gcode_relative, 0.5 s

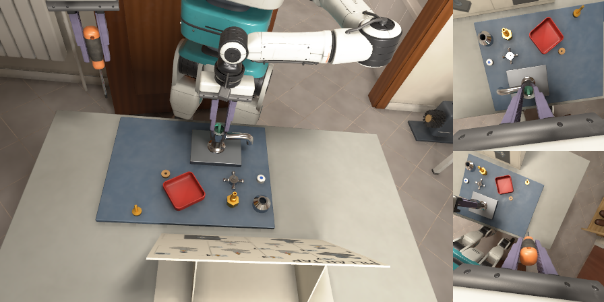R 475 -194 310, 0 0 -100, 49 -87 0, 32. L 408 99 124, 1 0 -100, 28 -96 1, 28. Base. Camera 1007 203 811, -60 -7 -79, -28 95 12

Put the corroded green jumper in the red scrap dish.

T1 G91 G1 X0.0 Y0.0 Z0.0 A0.0 B0.0 C0.0 S0.4
T2 G91 G1 X0.0 Y0.0 Z0.0 A0.0 B0.0 C0.0 S0.4
